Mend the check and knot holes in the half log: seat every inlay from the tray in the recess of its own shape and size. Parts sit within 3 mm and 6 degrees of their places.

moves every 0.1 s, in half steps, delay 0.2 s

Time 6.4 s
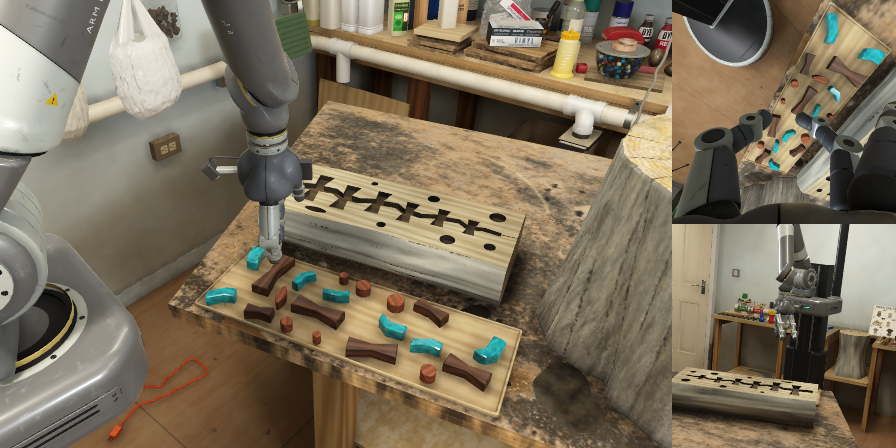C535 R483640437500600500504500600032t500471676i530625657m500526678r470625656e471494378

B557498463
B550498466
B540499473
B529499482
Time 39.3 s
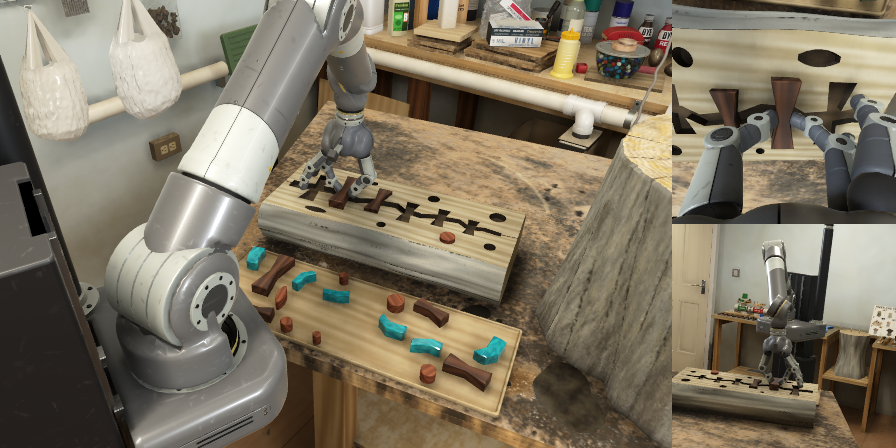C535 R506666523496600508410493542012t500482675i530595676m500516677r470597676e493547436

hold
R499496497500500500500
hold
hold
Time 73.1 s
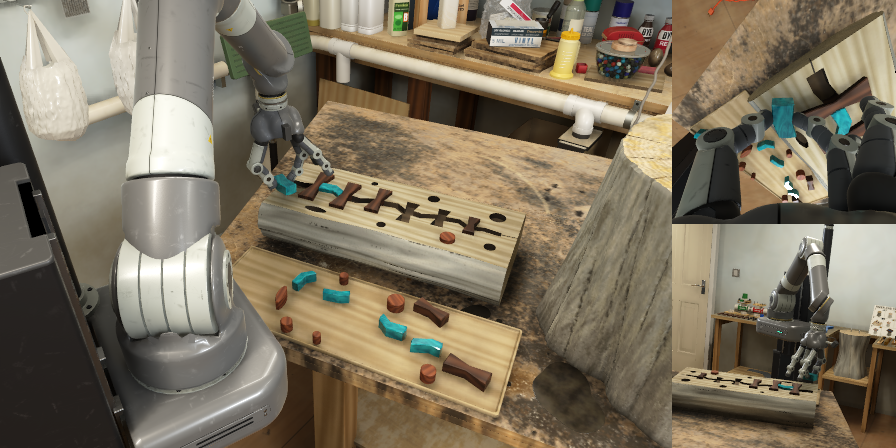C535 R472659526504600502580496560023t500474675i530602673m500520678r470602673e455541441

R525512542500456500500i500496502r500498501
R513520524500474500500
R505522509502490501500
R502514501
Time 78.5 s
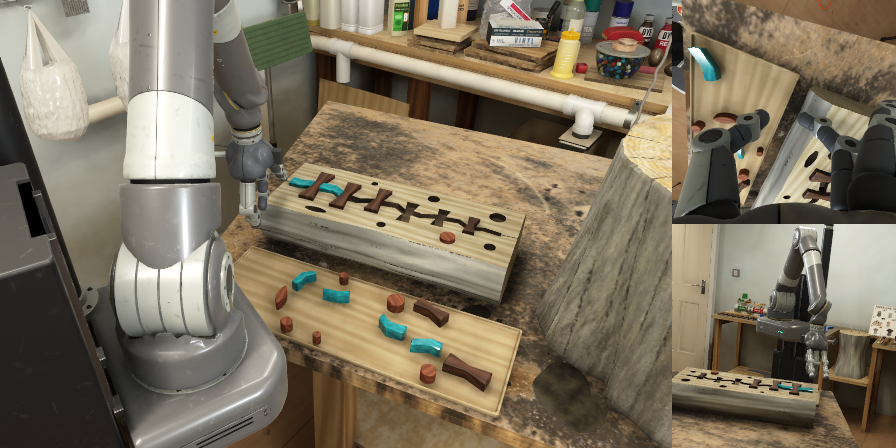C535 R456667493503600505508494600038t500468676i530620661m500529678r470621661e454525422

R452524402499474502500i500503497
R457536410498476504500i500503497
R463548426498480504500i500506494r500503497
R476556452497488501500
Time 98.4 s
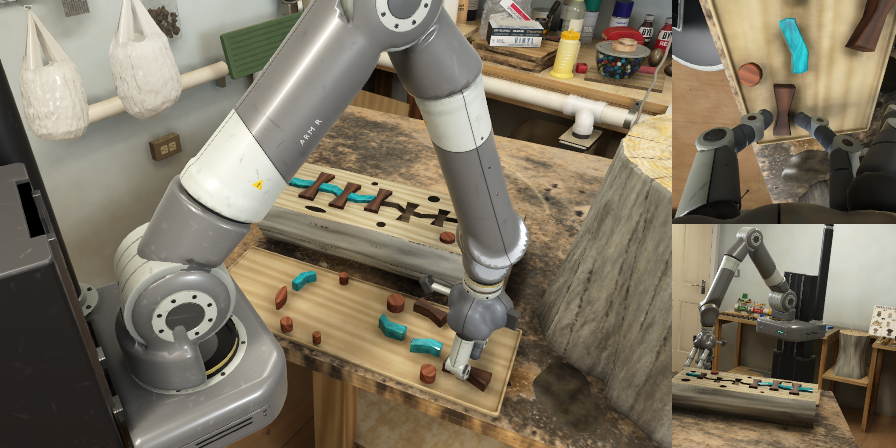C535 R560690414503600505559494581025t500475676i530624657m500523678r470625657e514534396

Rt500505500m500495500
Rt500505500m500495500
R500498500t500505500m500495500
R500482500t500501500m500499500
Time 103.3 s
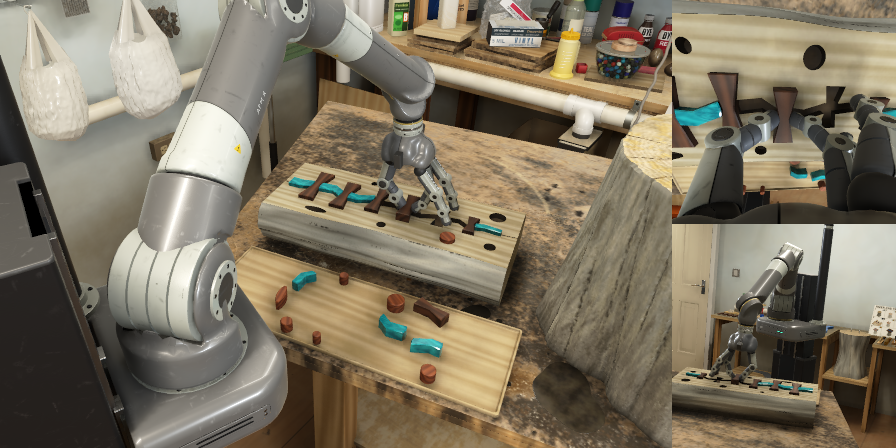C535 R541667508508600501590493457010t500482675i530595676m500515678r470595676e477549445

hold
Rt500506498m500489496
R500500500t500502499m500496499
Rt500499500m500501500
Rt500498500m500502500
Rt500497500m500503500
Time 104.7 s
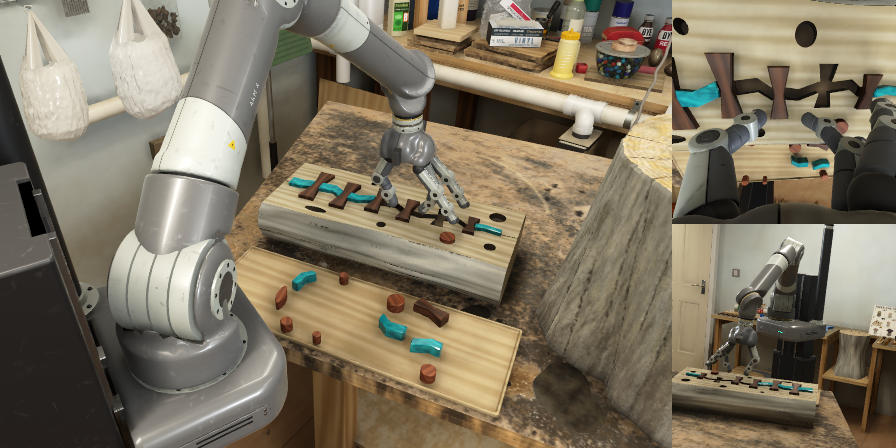C535 R539662499508600500587493452049t500463676i530617663m500536678r470613666e474541439

R478504389498522504500
R481520392497520503500r500503497
R485540403497518503500r500504496
R488566433498514504500i500502498
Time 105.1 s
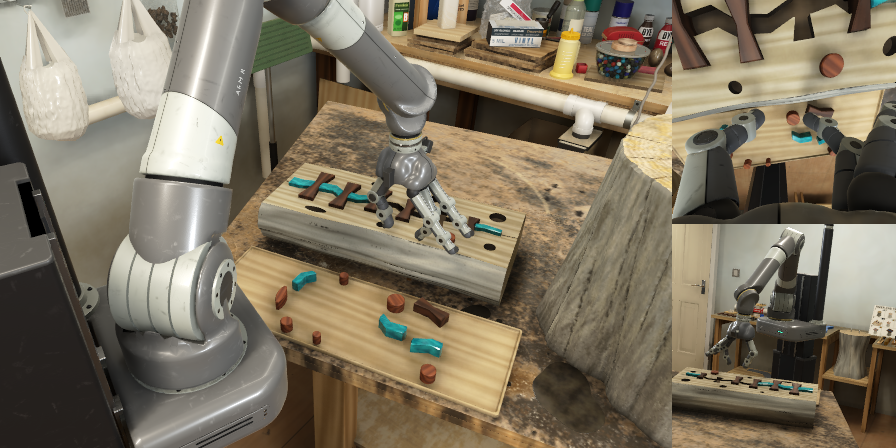C535 R534662472505600499577495437052t500461676i530623658m500537678r470622660e471529426

R492582459
R497580481497502501500r500504496
R498564495
R500544500
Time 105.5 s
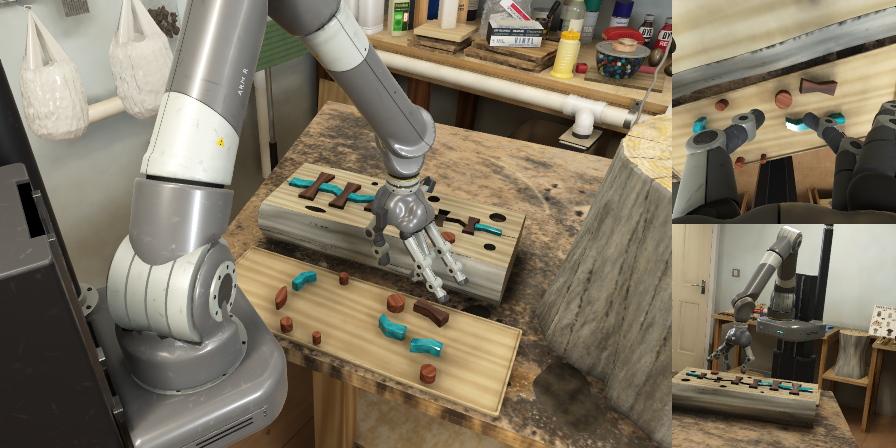C535 R532677458503600498572496431052t500461676i530623659m500537678r470622660e476533429

R500528500i500503497
R500512500
hold
hold
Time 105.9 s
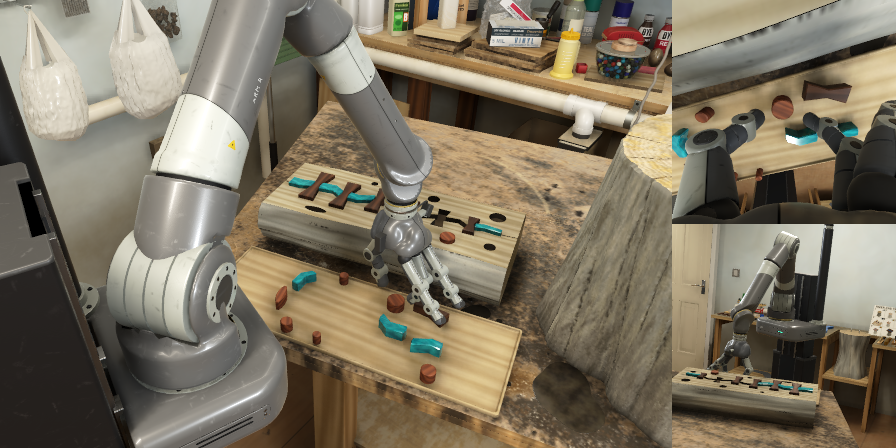C535 R532686458503600497572496430052t500461676i530623659m500537678r470622660e479537433

hold
R500516500t500504500i500502498m500495500r500503497
R500532500t500505500
R500532500m500495500
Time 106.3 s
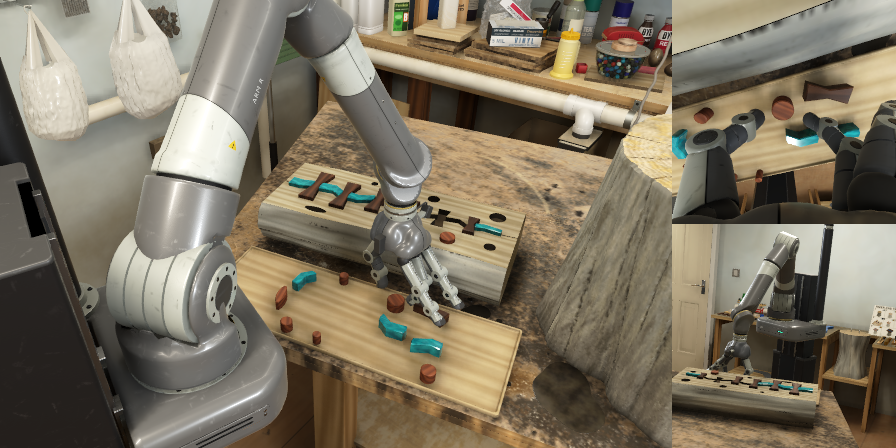C535 R532686458503600497572496430052t500461676i530622659m500537678r470622660e479537433

R501522498t500505500m500495500
R501510498t500505500m500495500
Rt500505500m500495500
Rt500505500m500495500
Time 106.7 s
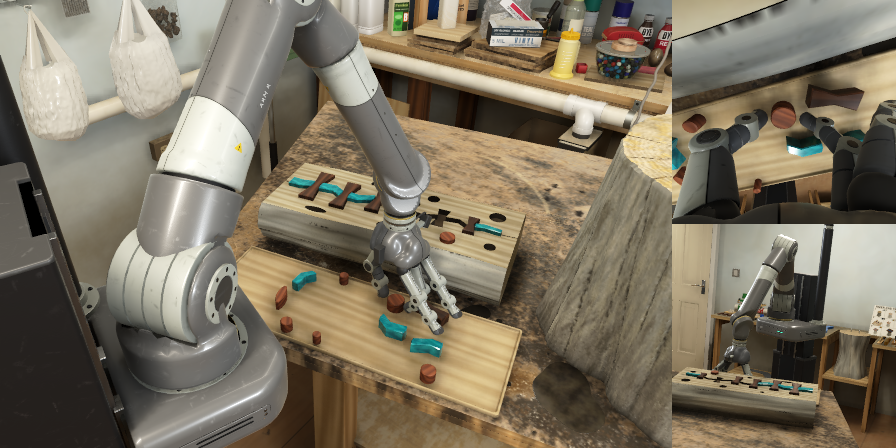C535 R532692458503600497572496430042t500466676i530621660m500531678r470621660e481540436

R500496500t500505500m500495500
R500484500t500501500m500499500
R500466500t500503499i500502498m500493498r500502498
R500436500t500507498i500498501m500487496r500499501
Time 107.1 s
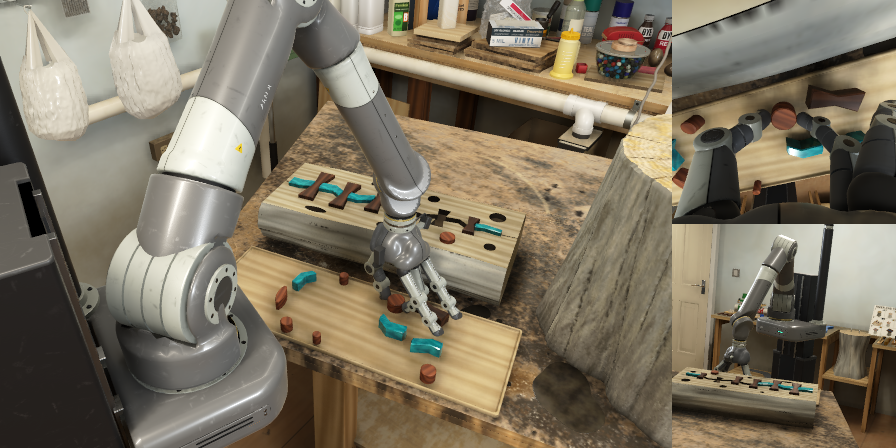C535 R532692458503600497572496430033t500470676i530621660m500527679r470621660e482540436

R502410501t500509497i500494505m500484494r500495504
R511394509t500509497i500493506m500486495r500492506
R527394519t500511497i500494504m500485495r500492506
R553416537i500495504r500492506
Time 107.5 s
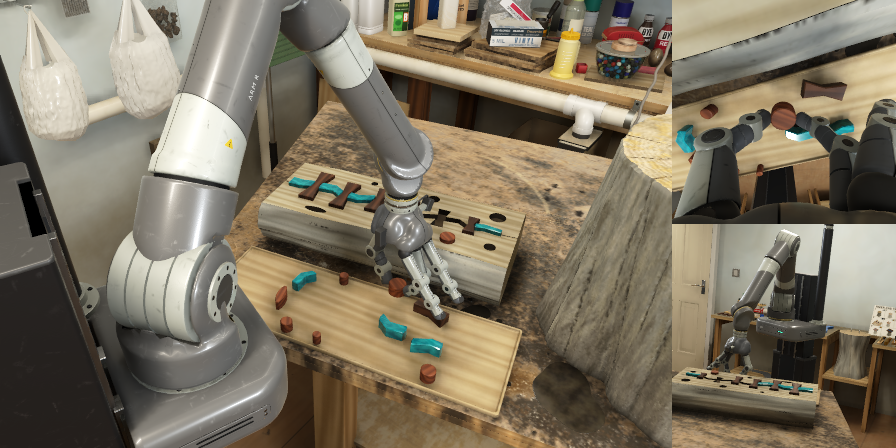C535 R532676459503600498572496430031t500471676i530615665m500525678r470618663e474530427

R576442556500502500500i500495503r500492505
R590468567i500494504r500495504
R595486572
R595494572500500500500t500510497i500495503r500497502
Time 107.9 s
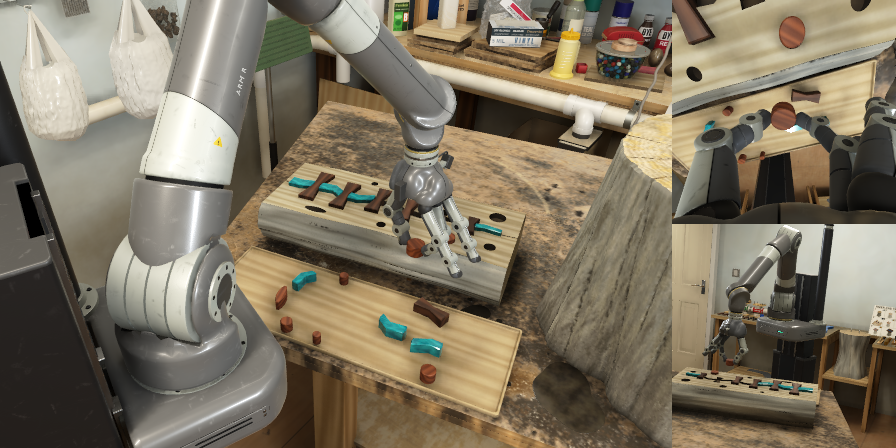C535 R545659468503600498571496430031t500471676i530609669m500525678r470608670e478533429

R595494572r500498501
R594496569
R593496566i500498501
R582496561503502499500i500498501r500498501
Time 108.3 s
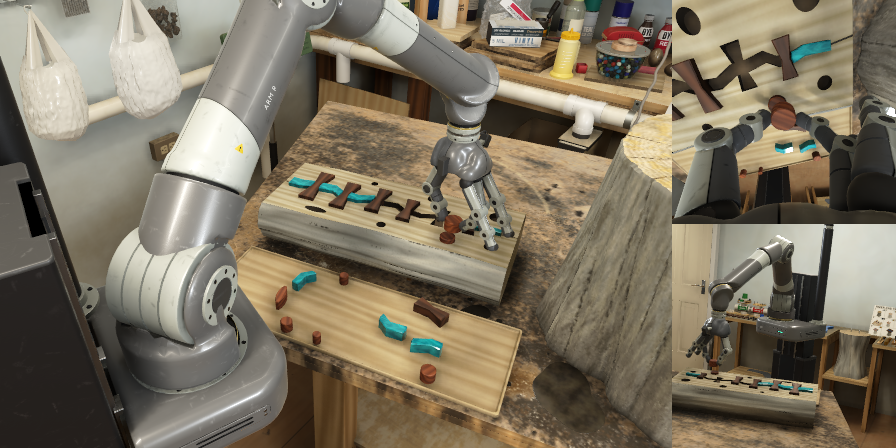C535 R566658484503600497571496430031t500471676i530603673m500525678r470604672e491548438

R572498555
R564504549
R556514541i500498501r500497501
R541522530
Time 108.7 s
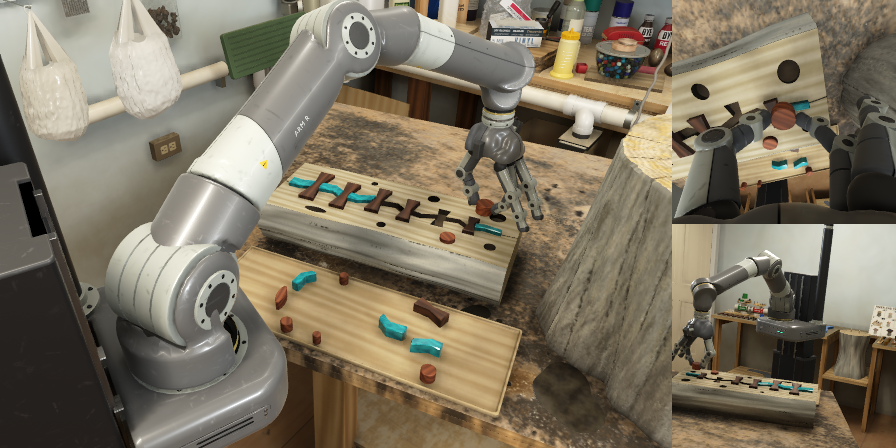C535 R583657497503600497570496429031t500471676i530602674m500525678r470603673e506567442

R521522516
R506516505i500498501r500496502
hold
R500502500
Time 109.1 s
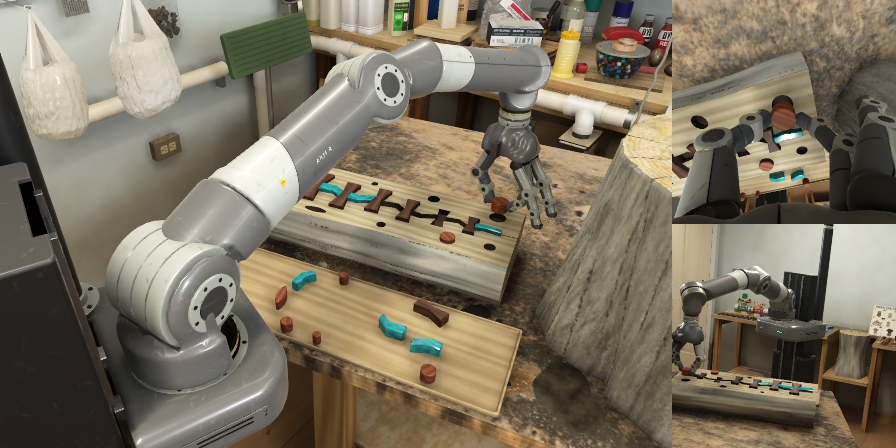C535 R591662502503600497570496429031t500471676i530600674m500525678r470600674e513579443

hold
hold
hold
hold
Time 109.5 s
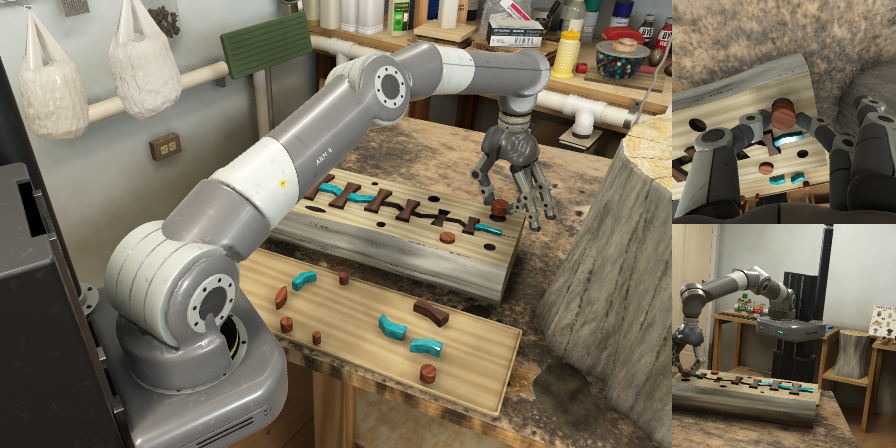C535 R591662502503600498570496429031t500471676i530599675m500525678r470597676e512578443

hold
R500510500
R500518500
R501520498
R501512498
R498508499502500501500
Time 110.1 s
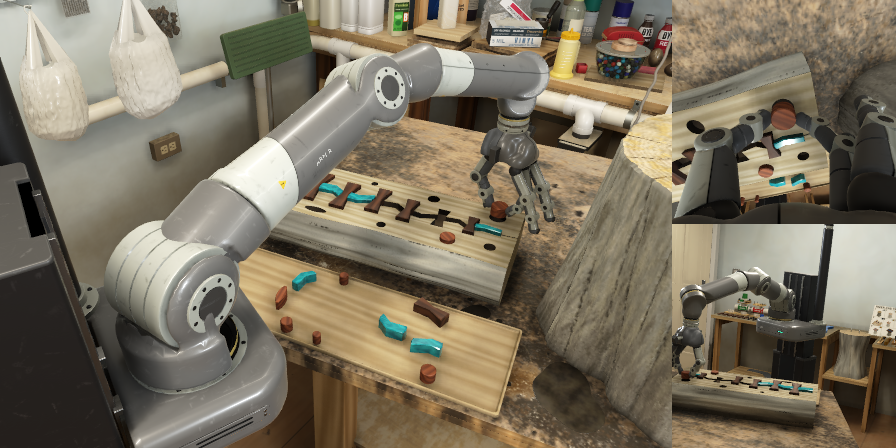C535 R591665502503600498570496429031t500471676i530599675m500525678r470597676e512579443

R500506500
R500504500
hold
hold
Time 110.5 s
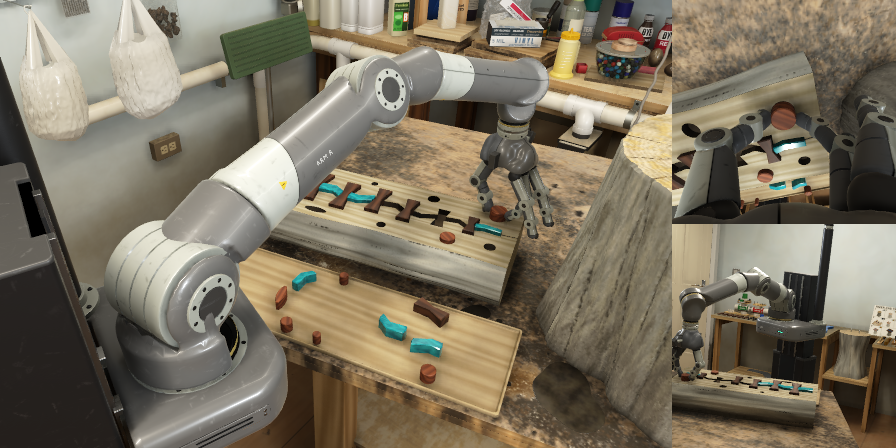C535 R591667502503600498570497429031t500471676i530599675m500525678r470597676e513580443

hold
Rt500508498i500499500m500489497r500499500
R500502500t500503499m500496499
Rt500499500i500501500m500501500r500501500
Rt500498500i500501500m500502500r500501500
Rt500496500m500503500
R500496500t500496500m500503500
R500480500
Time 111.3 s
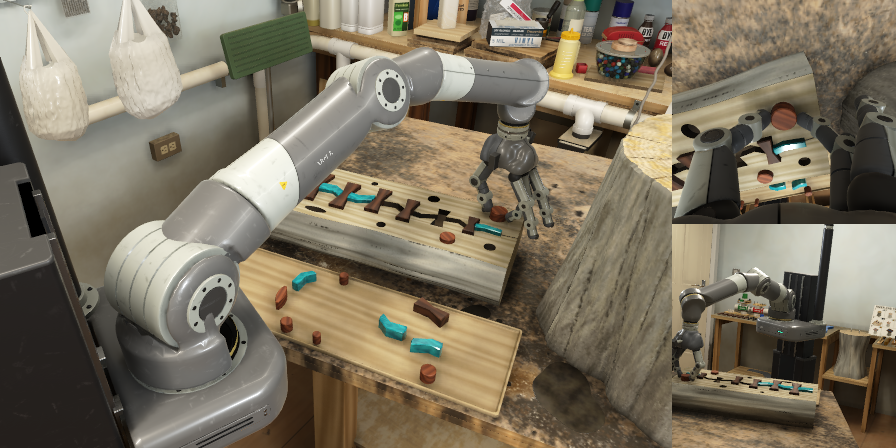C535 R591667502503600498570497429034t500470676i530600675m500527678r470597676e513580443

R503464497498500499500i500510494m500502500r500511494
R516464485493500492500i500514491m500502500r500519488
R528476473488500488500i500515491r500520487
R524492476489500491500i500514490r500517488
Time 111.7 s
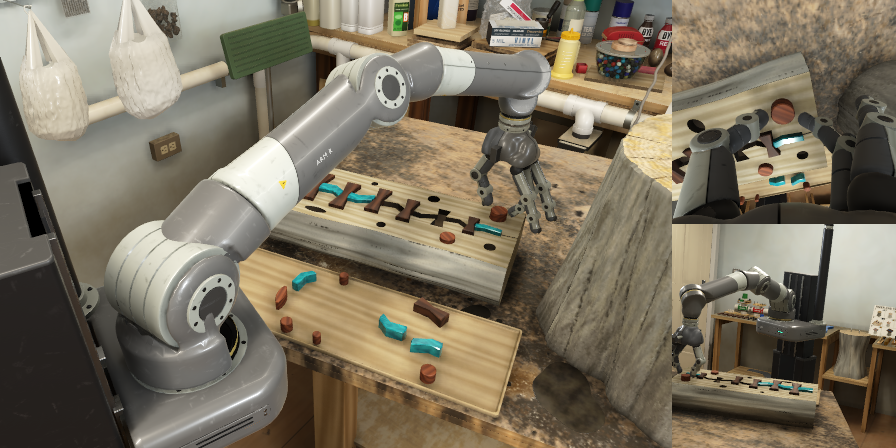C535 R591662502504600497570495429041t500466676i530603673m500530678r470602673e513579443

R516506485494500495500i500513490r500511491
R508514493497500497500r500507494
R502514496i500506495
R498516499
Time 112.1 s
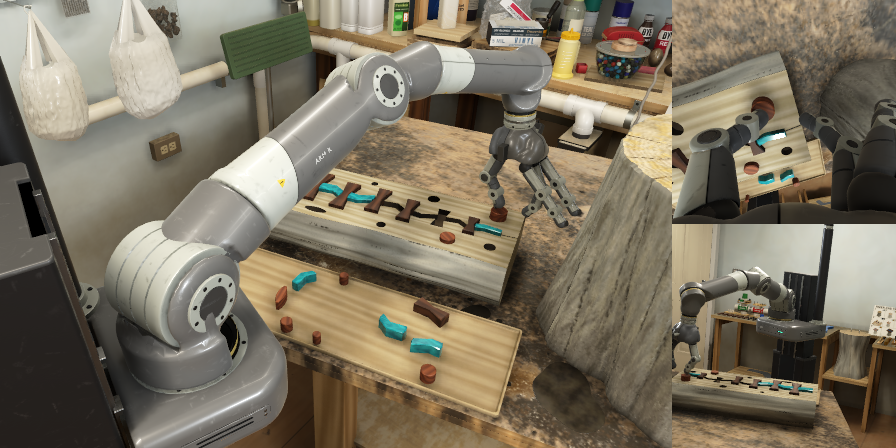C535 R596661497510599491570487430042t500466676i530621661m500531678r470622660e512579443

R501522498
R504522495
R505522494
R508528493
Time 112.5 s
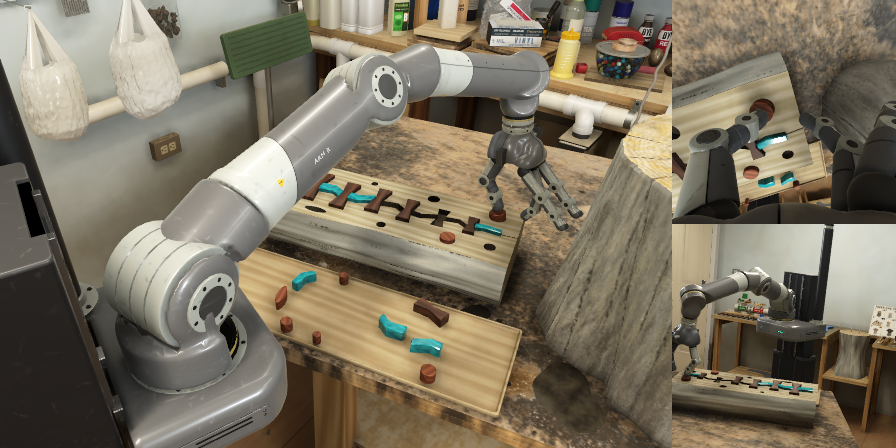C535 R595663497510599492570487430042t500466675i530624658m500531678r470624658e512579443

R509534491
Rt500500502
hold
R508532493t500501502
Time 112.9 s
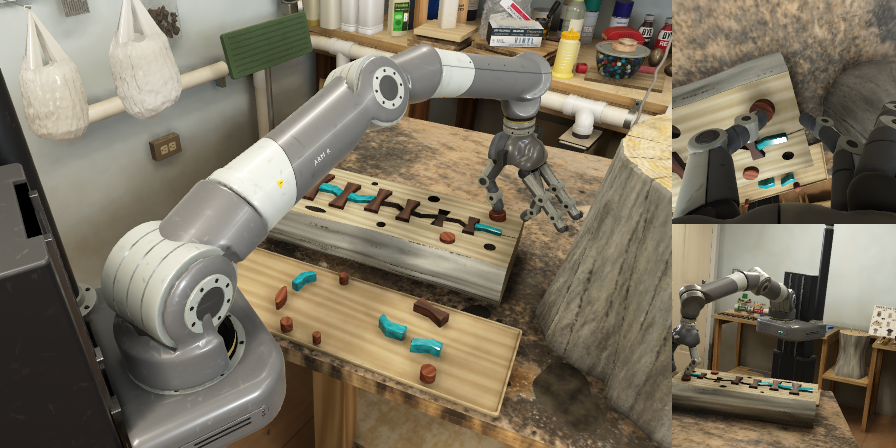C535 R596663497509599493570489430042t500466675i530624658m500531678r470624658e513579443

Rt500501502
R508534493
R511536490t500501502
R514540489
R514540489
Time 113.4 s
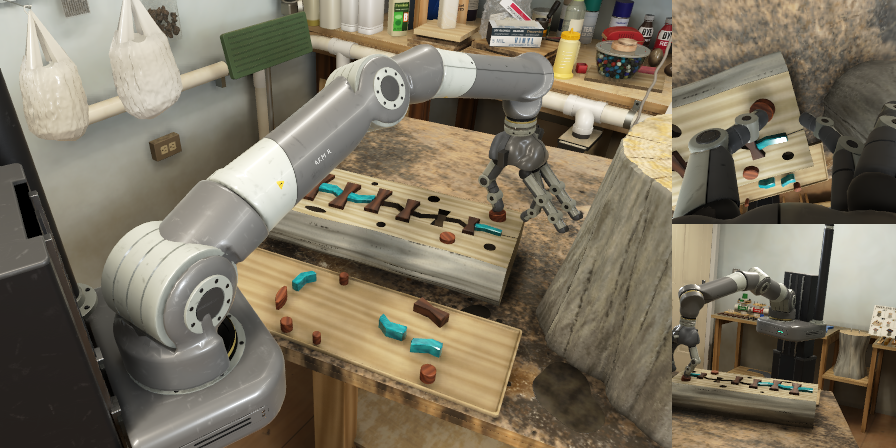C535 R596663497508599494570490430042t500466675i530624658m500531678r470624658e513579442

hold
hold
hold
R513538491
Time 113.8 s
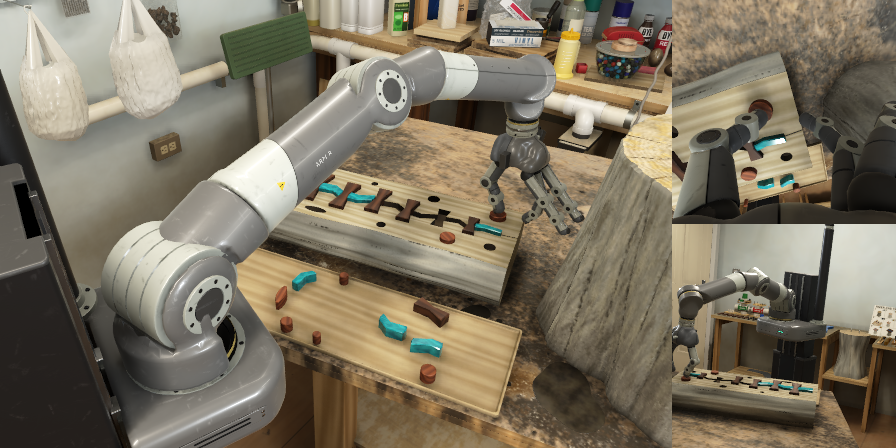C535 R596664497508600494570490430043t500465676i530624658m500531678r470624658e514580442

R514540489t500503502
R514540489
Rt500503501
hold
Rt500504500
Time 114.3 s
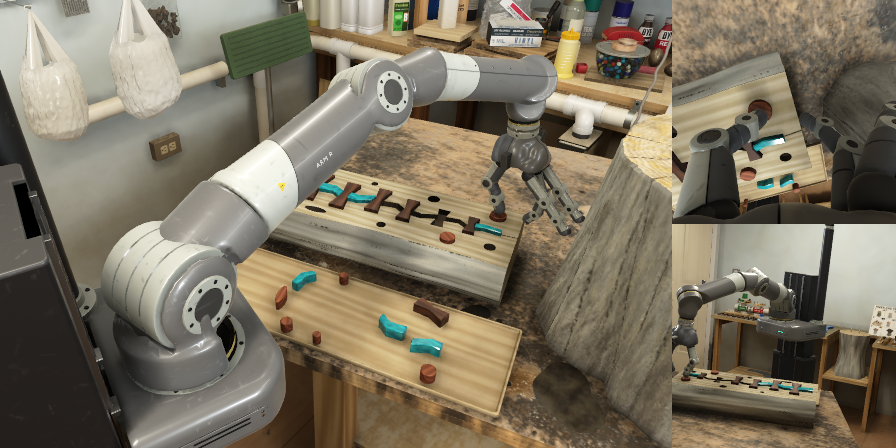C535 R597664496508600494570491430043t500465677i530624658m500531678r470624658e514580442

R513536491t500500501m500504500
R513520491t500490501m500512500
R511500490t500478500m500520500
R506486492t500476499m500518500
R495474496t500479499
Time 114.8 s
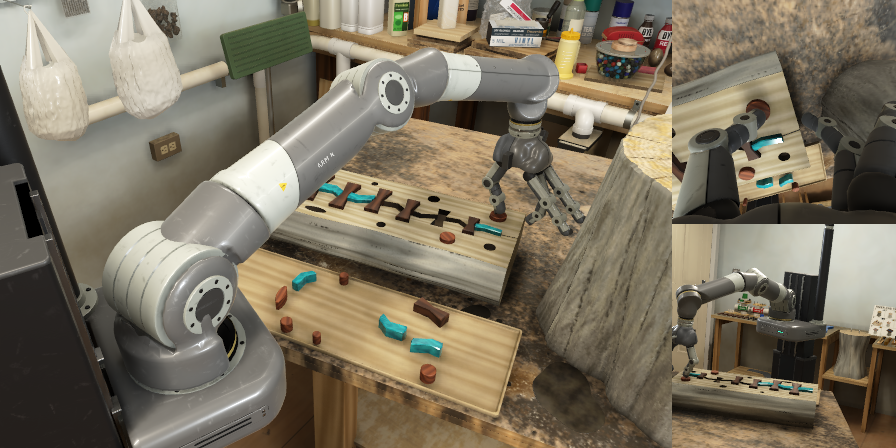C535 R598664495508599492570489430060t500457677i530624658m500541678r470624658e514580442

R477472483t500493499
R460482467500500500500t500501500
R449488457501500503500t500505500e445420499
R442494449501502503500
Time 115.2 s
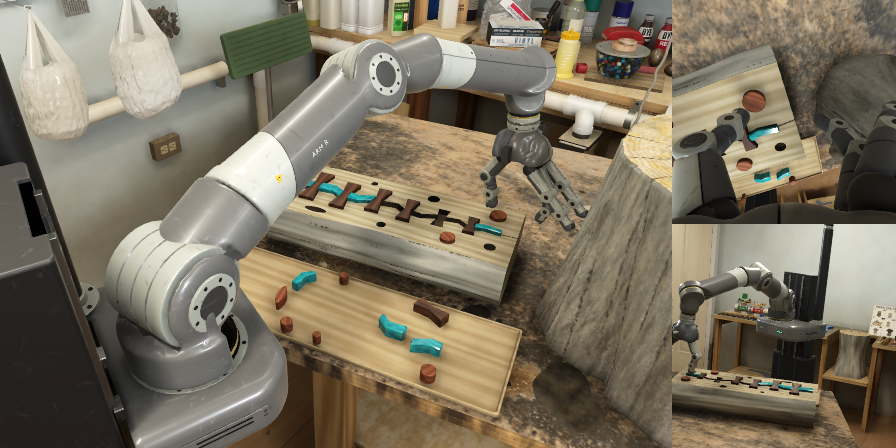C535 R595659492510599491570487430089t500440676i530624658m500552678r470624658e511574442

R434502442503502503500
R426506431503500503500
R418506423502500505500
R413508421502502505500
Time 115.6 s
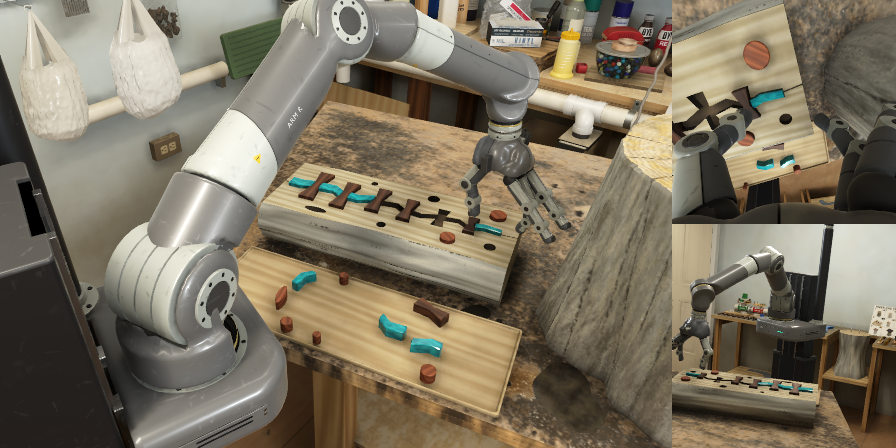C535 R579659479508600494570491429085t500444676i530624658m500553678r470624657e495550438

R413508421502502505500
R415518422502500505500
R417536425502500505500
R432558441502500505500
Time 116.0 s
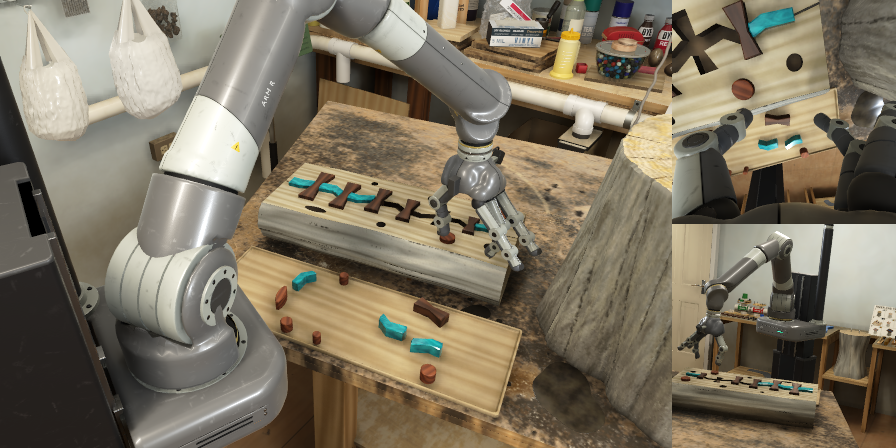C535 R562660464505600497569494428085t500445676i530624658m500553678r470624657e487538431

R457580463
R478586481
R493576492499500502500
R497556497
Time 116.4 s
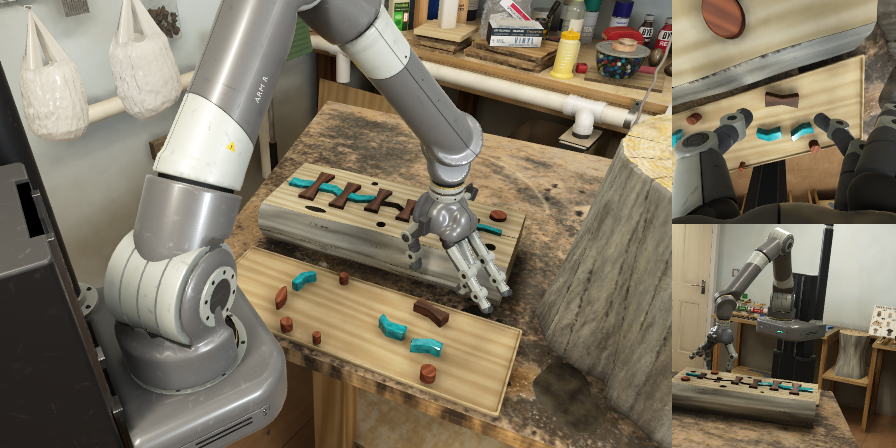C535 R549677452503600498570497428085t500445676i530624658m500553678r470624657e486535428

R499536497
R500520500
hold
hold
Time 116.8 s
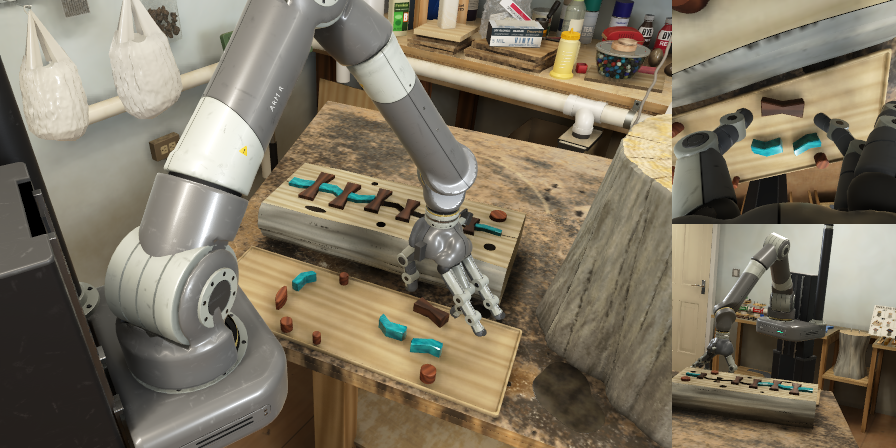C535 R549686452502600498570497428085t500445676i530624658m500553678r470624657e490540431

hold
hold
R500516500t500504500m500495500
R500530500
R500530500
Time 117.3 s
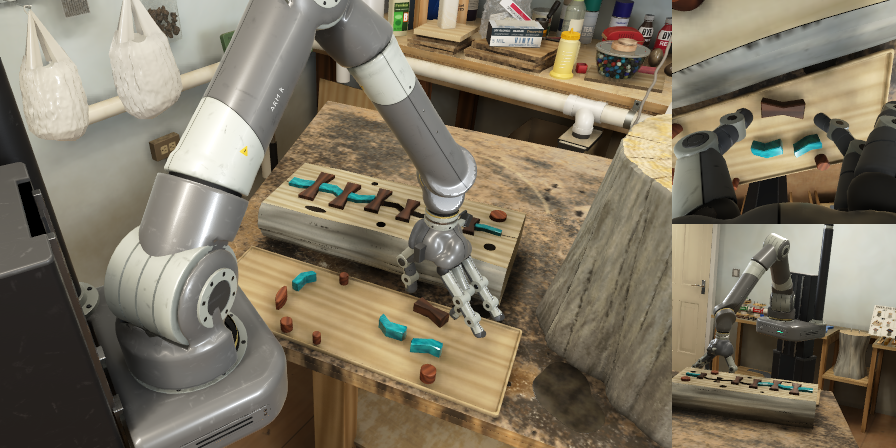C535 R549686452502600498570497428085t500445676i530624658m500553678r470624657e490540432

R501522498t500504500m500495500
R501512498t500504500m500495500
Rt500505500m500495500
Rt500505500m500495500
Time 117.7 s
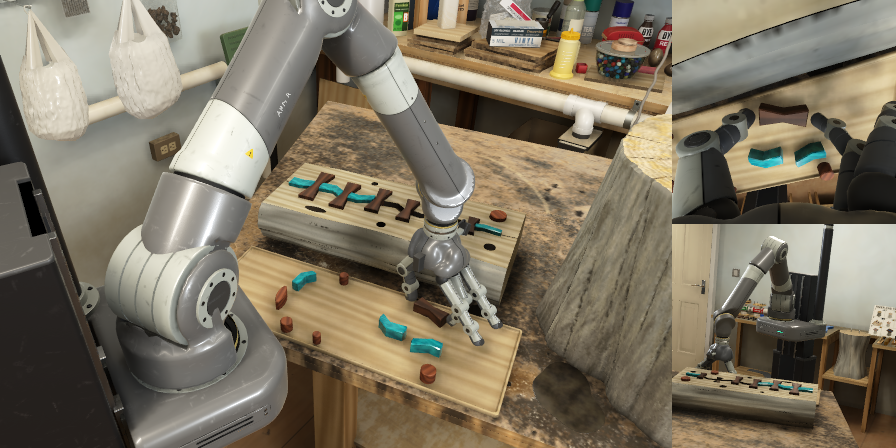C535 R549692452502600498570497428075t500449676i530624658m500547678r470624657e493543433

Rt500505500m500495500
Rt500505500m500495500
R500498500500502500500t500502499m500497499
R500486496500504500500t500505499i500498501m500491499r500497503
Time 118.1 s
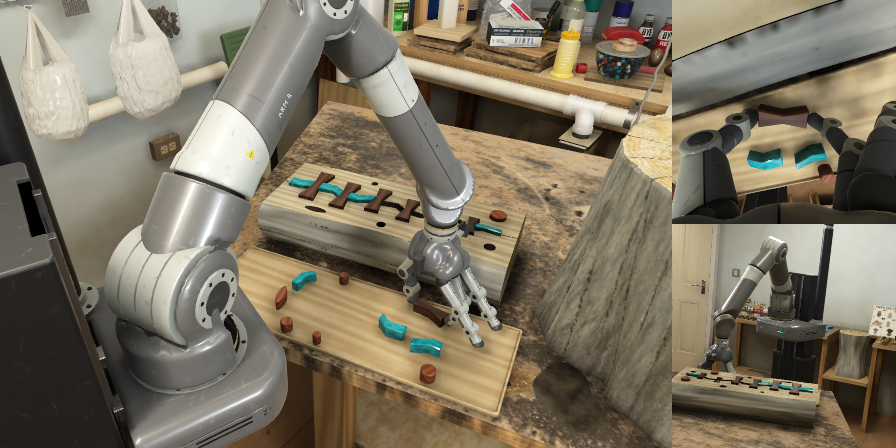C535 R549692452502600498570497428066t500453676i530624658m500542678r470624657e493543433

R499476488500510500500t500509498i500494505m500486497r500493506
R497482472500522500500t500510498i500492507m500484497
R498496462500530500500t500511499i500492506m500484497r500492506
R498506466500528500500i500492506m500484497r500492506
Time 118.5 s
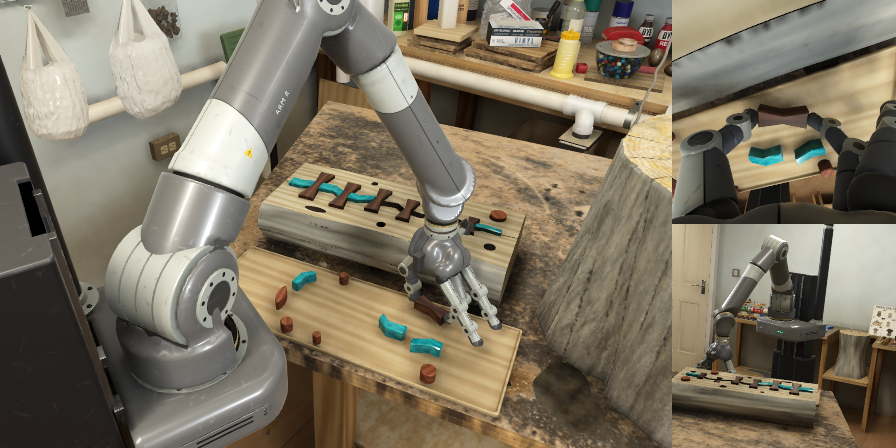C535 R549690451502600498567497426064t500454676i530622660m500541678r470622659e491542432

R499512473500522500500t500511499i500492506r500492506
R498514484499512502500i500492505r500492505
R501514494i500492505r500492505
Rr500493505
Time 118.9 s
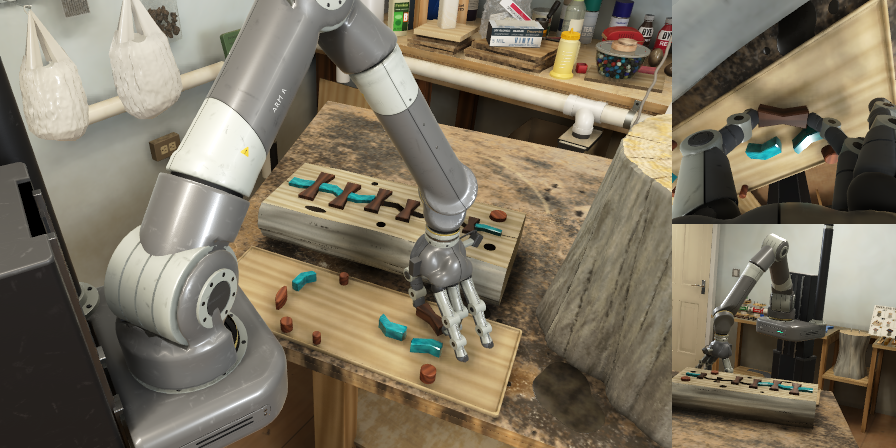C535 R548691443502600498549497413063t500455676i530612668m500541678r470611668e492541431

Ri500493504r500492505
Ri500494503r500495503
Ri500494503r500501499
R500500500i500496502r500501499
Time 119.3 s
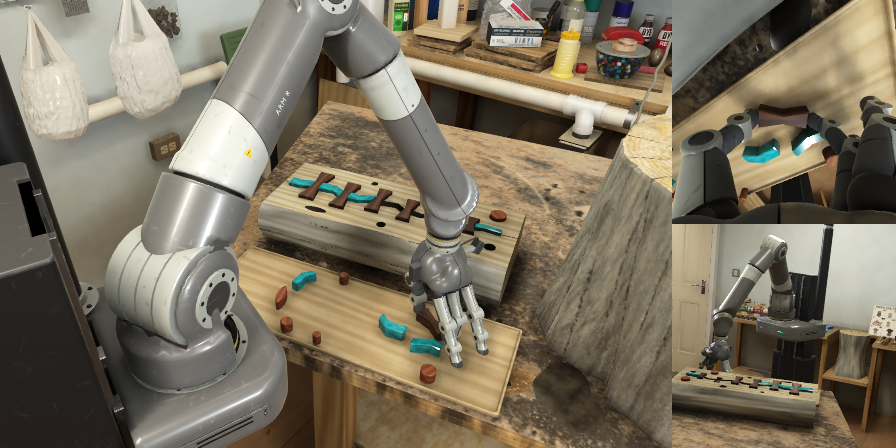C535 R548692443501600498549498413063t500455676i530603673m500541678r470602674e493542432

Ri500496502r500499500
hold
R500502500i500497501r500497501
Rr500497501
Ri500498500r500496502
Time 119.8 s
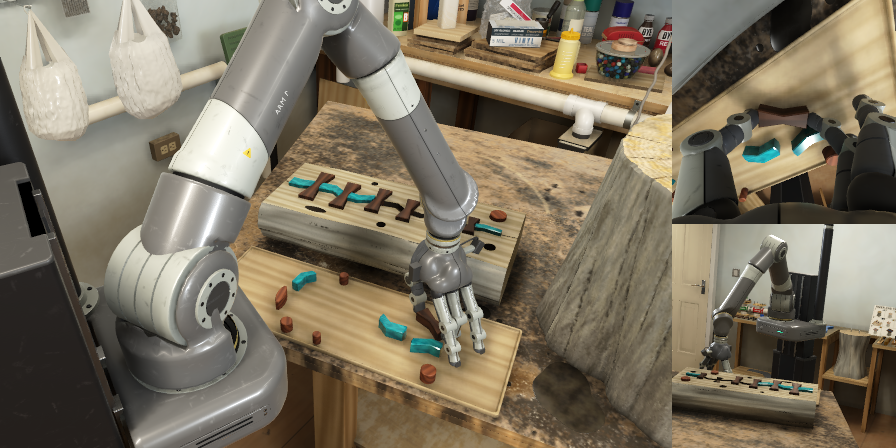C535 R548692443501600498549497413063t500455676i530597676m500541678r470601674e493542432

R500498500501502498500r500496502
hold
R500500500500500500500t500505499m500492499r500499500
R500502500t500499500m500499500r500502499
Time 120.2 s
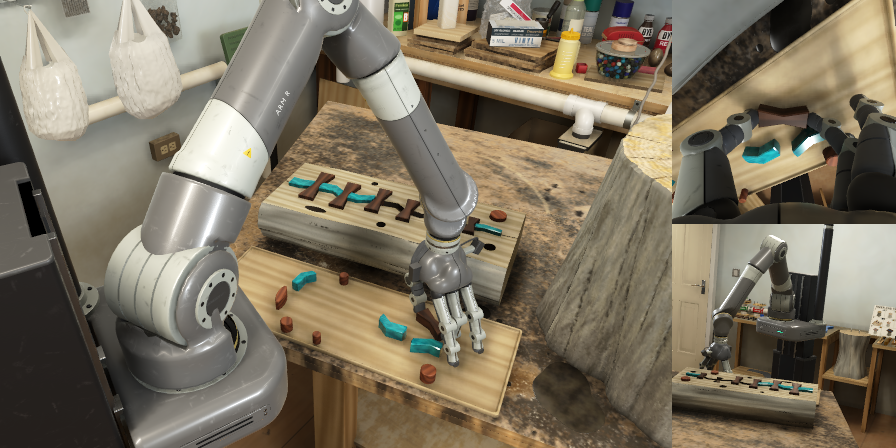C535 R548692443502600498548497412063t500455676i530594676m500541678r470596676e492542432

Rt500498500m500501500
Rt500497500m500503500
Rt500497500m500504500
Rt500496500m500504500
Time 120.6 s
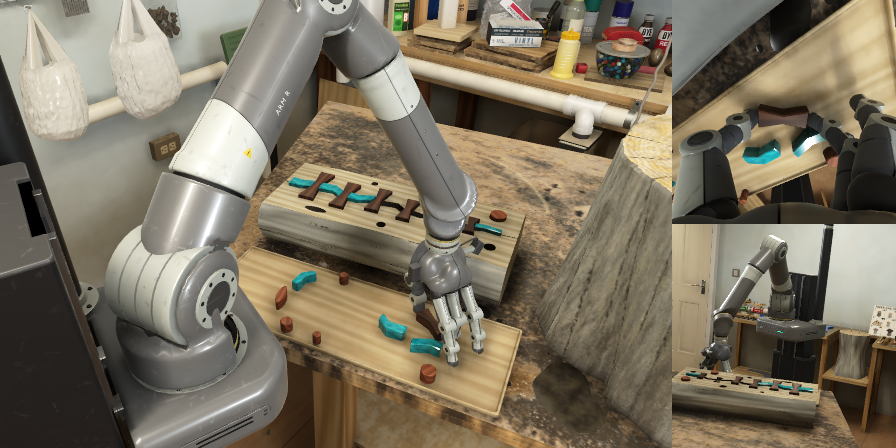C535 R548692443502600498549497413068t500452676i530594676m500543678r470597675e493542432

R500490500t500498500i500508497m500504500r500507496
R500476500i500515492r500517490
R500458500500510500500i500521488
R500444500500526500500i500519488r500516489
R500448500498546499500i500516489r500513490
